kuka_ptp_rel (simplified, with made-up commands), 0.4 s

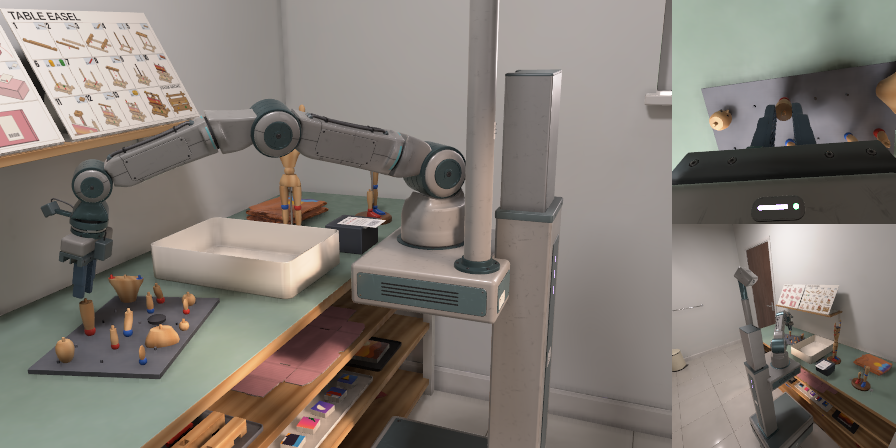R joints -48 66 -12 43 5 59 28, 617 506 107, 23 6 -97, 26 -97 0, 18. Torso joints 481. Base. Camera -362 1367 564, 42 -86 -27, -90 -43 -3

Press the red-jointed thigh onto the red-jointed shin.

PTP_REL {A1 -0.08, A2 0.89, A3 0.07, A4 0.47, A5 -0.01, A6 -1.24, A7 0.17}
GRIP(0.4)
